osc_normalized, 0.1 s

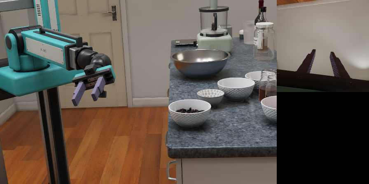R 775 -181 200, 68 -72 -14, 73 64 24, 50. Camera 1770 -790 573, -74 60 -30, 65 76 -6

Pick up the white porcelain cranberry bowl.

[0.009, 0.091, -0.010, 0.111, -0.054, -0.027, 0.21]
